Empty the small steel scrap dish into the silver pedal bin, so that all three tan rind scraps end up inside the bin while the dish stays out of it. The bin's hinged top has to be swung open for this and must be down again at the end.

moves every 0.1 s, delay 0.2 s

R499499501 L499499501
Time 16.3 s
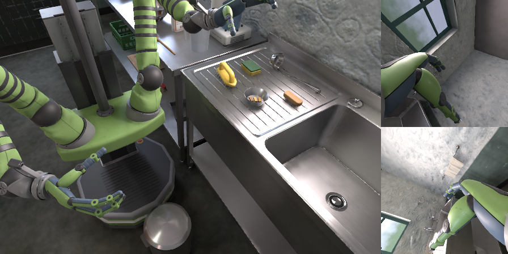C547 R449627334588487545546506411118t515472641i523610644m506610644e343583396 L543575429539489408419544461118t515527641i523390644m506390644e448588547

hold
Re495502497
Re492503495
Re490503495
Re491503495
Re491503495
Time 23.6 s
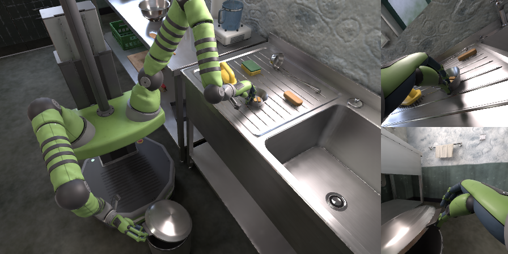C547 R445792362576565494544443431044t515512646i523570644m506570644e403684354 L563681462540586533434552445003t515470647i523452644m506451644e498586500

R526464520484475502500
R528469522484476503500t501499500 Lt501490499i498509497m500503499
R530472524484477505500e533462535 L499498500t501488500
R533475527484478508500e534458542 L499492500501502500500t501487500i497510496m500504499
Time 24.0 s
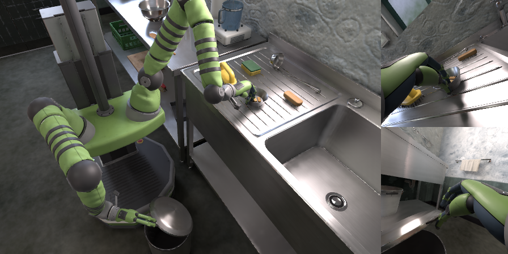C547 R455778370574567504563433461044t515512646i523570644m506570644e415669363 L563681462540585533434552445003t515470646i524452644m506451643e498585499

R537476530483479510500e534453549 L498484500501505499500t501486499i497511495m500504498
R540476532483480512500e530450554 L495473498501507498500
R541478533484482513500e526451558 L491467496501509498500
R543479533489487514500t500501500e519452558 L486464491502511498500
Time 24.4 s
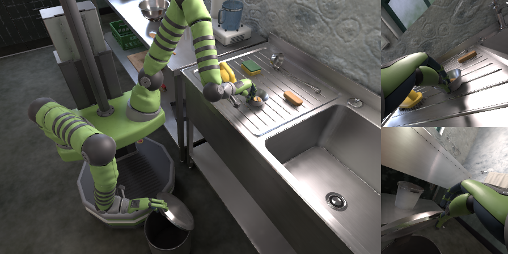C547 R467770380563577507577437495045t516511646i523570644m506570644e427652380 L563676462543585532433553449001t515468646i523454644m507451644e493583502

R544480532494494515500e512454555 L481464488502512497500
R542483529497498514500e507461549 L476470483502511497500
R539486527498500513500e504470543 L473477480501510497500
R531491521499500510500t499501500e503480533 L475485481501509497500
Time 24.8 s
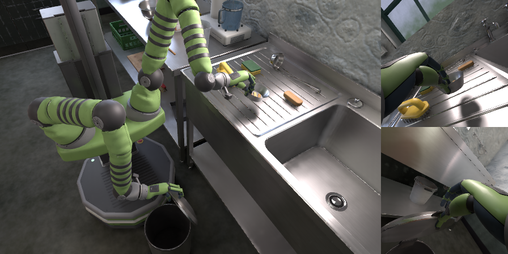C547 R482764392547588506587452510044t516511646i523570644m506570644e433635400 L557664457550582527428557460001t514468646i523454644m507450644e481579506

R523494516499501508500 L479490484501508498500
R513497509 L487495491
L493497496
hold
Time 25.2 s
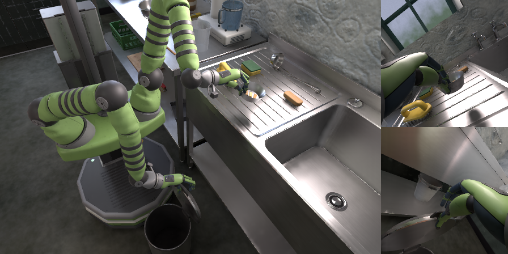C547 R492762398537593504592462510043t515512646i523570644m506570644e434629410 L550660451554581523426559468001t514468646i523454644m507450644e477578508

hold
R499499500
R499497500 L498499499500501499500
R495487497 L491498489500505499500
R490474494 L481498477500510500500
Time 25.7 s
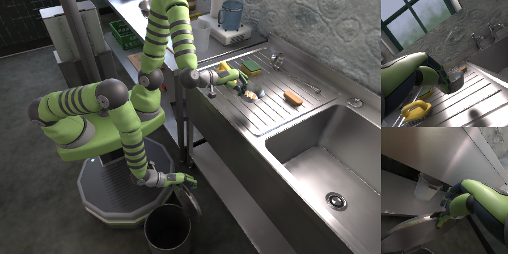C547 R492762398537593504592462510043t515512646i523570644m506570644e434629411 L550660451554581523426559468001t514468646i523454644m507450644e477578508

R484459489 L470498462500516500500
R478452484e469458494 L462500452500521501500
R465463475e470467485 L458504445500524501500
R452481466e474482474 L457507442500525501500
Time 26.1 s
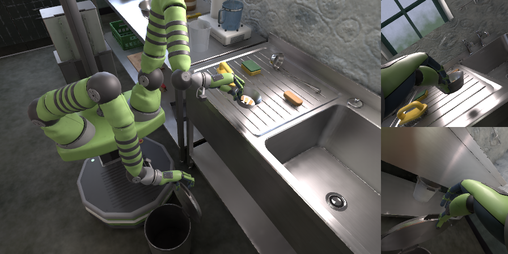C547 R487749395538593504592462510043t515512646i523570644m506570644e426618409 L541659438557581513421559482001t514468646i523454644m507450644e477578507

R443497459e479495464 L458512441500526501500t503487499m499505497
R441503457e480502460 L459516442500526501500
R441505458e481505460 L461520443500527501500e533511471
R442506458e480507460 L463525444500527501500e538516466
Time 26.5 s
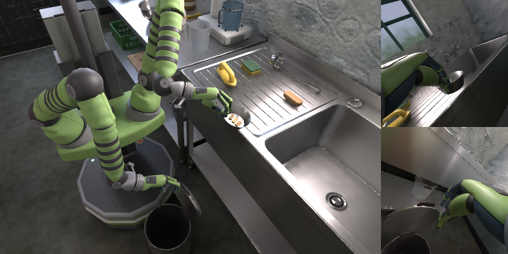C547 R468745381538593504592462510043t515512646i523570644m506570644e417613398 L526664416558582495419558509001t515469646i523454644m506450644e485580500

R442506458e478509460 L466530445500527501500e540520461
R442506458e477510461 L468534446500527501500e539524458
R444505459e477510464 L470538447500527501500
R448504463e478511468 L472543450500527501500
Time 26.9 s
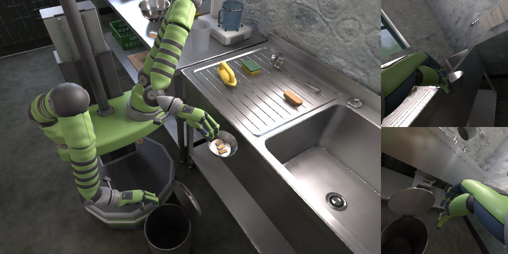C547 R447747365538593504592462510043t515512646i523570644m506570644e409616383 L513674394552582477426557536001t515469646i523454644m506450644e499587486

R458504470e482510474 L474549454500528501500
R469503478e487508481 L475553459499529501500
R482501488 L476558466499529502500
L477562473500529502500
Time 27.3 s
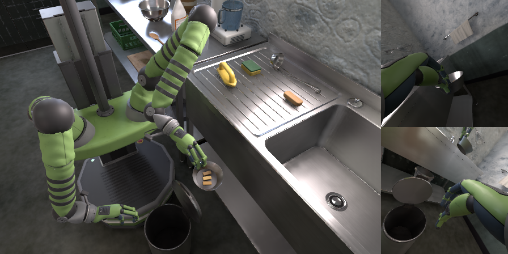C547 R431749353538593504592462510043t515512646i523570644m506570644e402620373 L502692375540583461442556560001t515469646i523454644m506450644e513600470

R498499500 L477566483500528501500e538556474
L476569492500526501500e538561477
L473569501500518501500e532568470
L470568507
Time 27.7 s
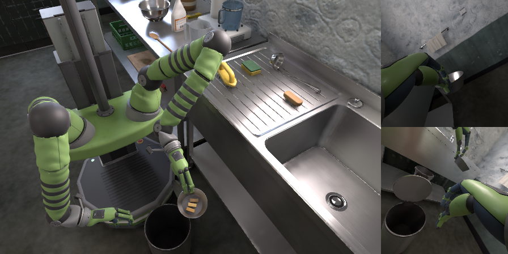C547 R429749352537593504592462510043t515512646i523570644m506570644e401620372 L492715367523584450466555576001t515469646i523454644m506450644e526619459

L468566513500503499500
L468566518501502497500e502574453
L469565522503503493500e494570455
L470565524506505488500e485566455
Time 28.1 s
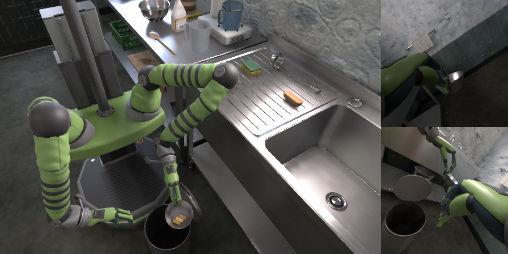C547 R429749352537593504592462510043t515512646i523570644m506570644e401620372 L481740370520584449473555579001t515469646i523454644m506450644e531645443

L473565526509507483500
L475565528511509479500
L479562529512510477500
L481558528512511476500e460547463
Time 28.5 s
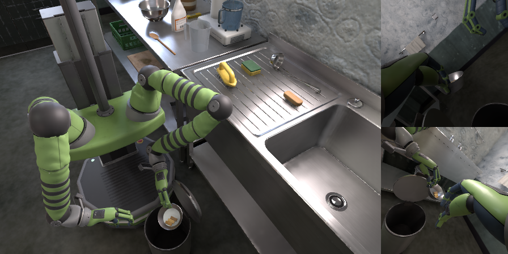C547 R429749352537593504592462510043t515512646i523570644m506570644e401620372 L471765380532584455489550586001t515469646i523454644m506450644e523667427

L485553526512511476500e460543469
L488550523512511477500e462538474
L493545518512511478500e463532479
L497541514511511479500e465526482
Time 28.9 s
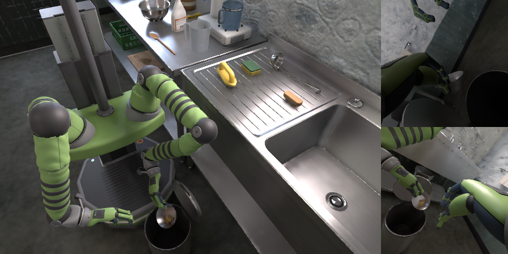C547 R429749352537593504592462510043t515512646i523570644m506570644e401620372 L466785390550577461516536592001t515469646i523454644m506450644e508684414

L499531509511511479500e468516484
L499521505511511479500e471507485
L499510502511511479500
L498504501511511479500
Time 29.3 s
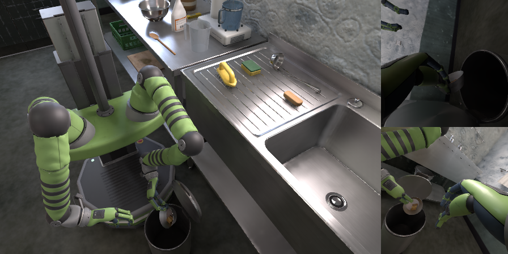C547 R429749352537593504592462510043t515512646i523570644m506570644e401620372 L467797393565567463536516592001t515469646i523454644m506450644e496691408

L498500500511512479500
L498500500511512479500
L499500500510513479500
L499501501510513479500
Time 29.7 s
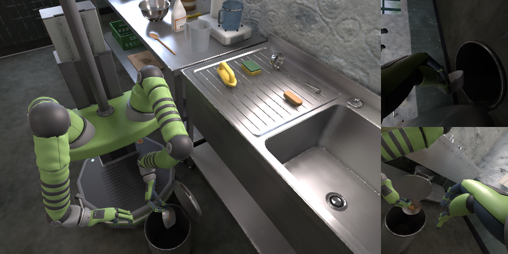C547 R429749352537593504592462510043t515512646i523570644m506570644e401620372 L467798393575553461551491586001t515469646i523454644m506450644e485689403

L499501502509513478500e469499491
L499502503508512478500
L499502502508512478500
L500502502508513478500
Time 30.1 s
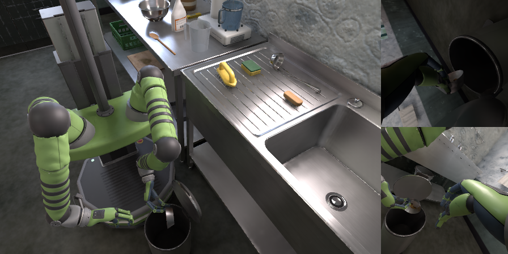C547 R429749352537593504592462510043t515512646i523570644m506570644e401620372 L467798393581536453558467574001t515468646i523454644m506450644e473688399

L500502502508513478500
L501502503508513478500e469505497
L500501502508513478500
L501501502508512478500
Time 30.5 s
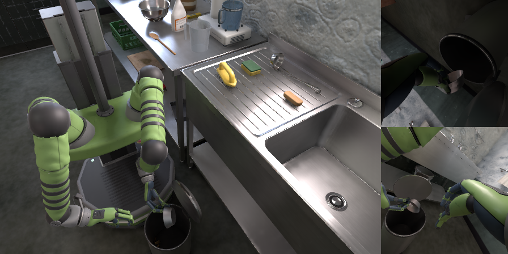C547 R429749352537593504592462510043t515512646i523570644m506570644e401620372 L467798393579518442557443560001t515468646i523454644m506450644e460689397

L500501502507511480500
L501501502506509484500
L500500502504506490500
hold
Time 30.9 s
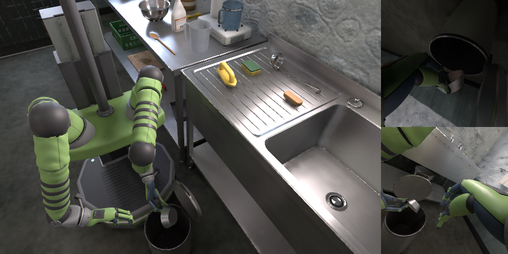C547 R429749352537593504592462510043t515512646i523570644m506570644e401620372 L467798393573504432547425546001t515468646i523454644m506450644e449691397

hold
hold
L501486494497497504500e512485497
L503471488495494509500e522468495
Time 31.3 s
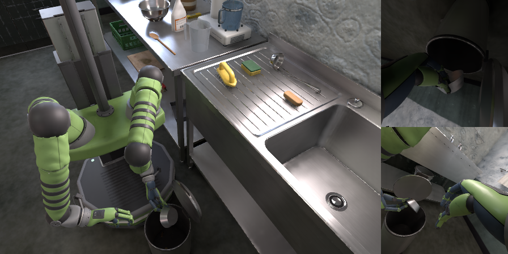C547 R429749352537593504592462510043t515512646i523570644m506570644e401620372 L467797393571503430545422543001t515468646i523454644m506450644e447691397

L505451480493490515500e532444495
L506439476493488519500e538429500
L508430473492487521500e545417507
L511428474491487522500e548412515
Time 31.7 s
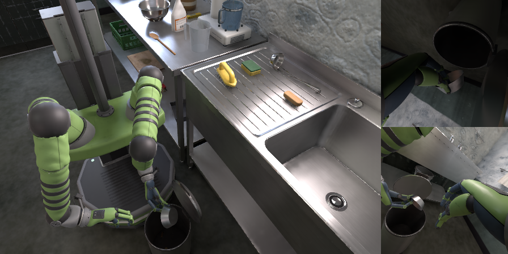C547 R429749352537593504592462510043t515512646i523570644m506570644e401620372 L468783387577510438552433553001t515468646i523454644m506450644e458674396

L513426475491487522500e549412526
L515425476491487523500t504487500i497510495m500505498e549412537
L517425478491486523500e549415548
L520425479491486523500e544419557
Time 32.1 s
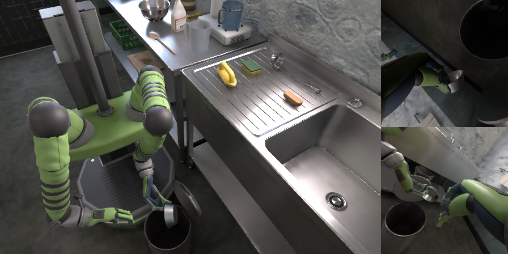C547 R429749352537593504592462510043t515512646i523570644m506570644e401620372 L473758379581528449558456569001t515468646i523454644m506450644e475642404

L521425481491486522500e539424565
L523425482490487522500
L525426486489486523500
L527426490488486523500
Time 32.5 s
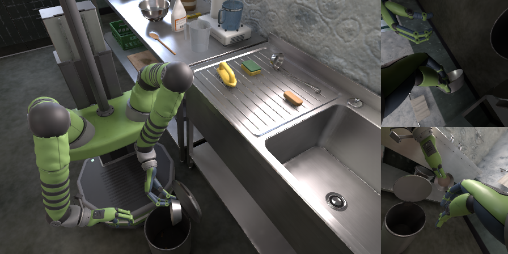C547 R429749352537593504592462510043t515512646i523570644m506570644e401620372 L480731372579546460554481582001t515468647i522454644m506450644e491613427

L528426496487486523500
L528428502487486523500
L522435508488484521500
L516444513489480518500
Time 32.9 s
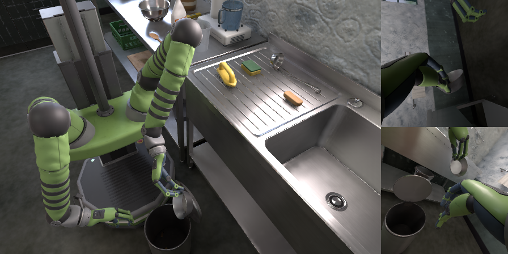C547 R429749352537593504592462510043t515512646i523570644m506570644e401620372 L490706370569563465539508592001t515468647i522454644m506450644e495593457

L510452516490477515500
L508457518490475514500
L507460520489475513500
L508461522489475512500t502487499i498510495m499505497
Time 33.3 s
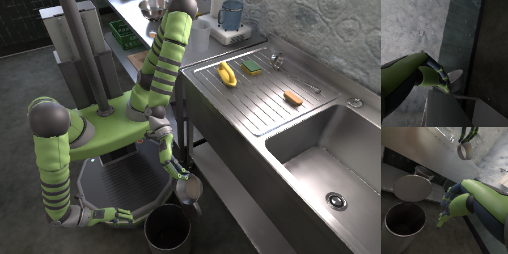C547 R429749352537593504592462510043t515512646i523570644m506570644e401620372 L495688375562573473510527596001t515468647i522454644m506450644e490584477

L509463524488474511500
L510464525488474511500
L512467527487475510500
L514468527487475509500
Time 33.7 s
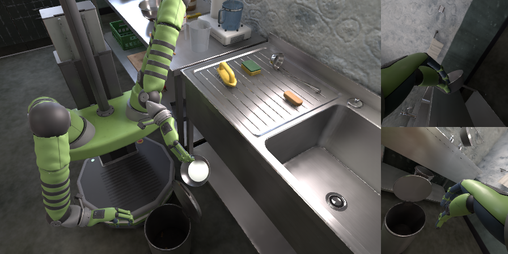C547 R429749352537593504592462510043t515512646i523570644m506570644e401620372 L498674384558580481474539588001t515468647i523454644m506450644e485580489

L517471529486475508500
L518473529485475508500
L520476531484475507500
L521479531484475506500
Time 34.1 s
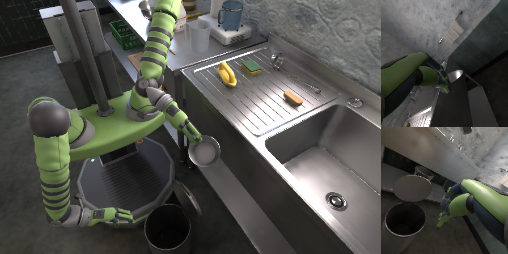C547 R429749352537593504592462510043t515512646i523570644m506570644e401620372 L504664394553583484444549567001t515468647i523454644m506450644e481579501

L523483532484475505500
L525487534485475504500
L531491540489473502500
L538494546494471500500
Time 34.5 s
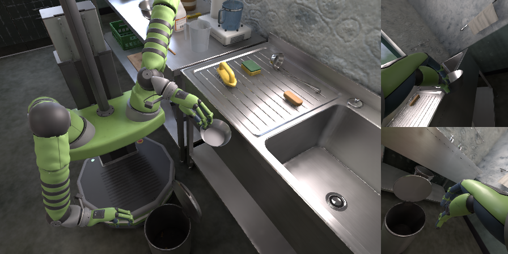C547 R429749352537593504592462510043t515512646i523570644m506570644e401620372 L512658406552584483423554535001t515468647i523454644m506450644e479579509

L543497551498470499500
R502499501 L547499553500469499500
R510497508 L548500553501469499500
R522495517 L549502553501469499500
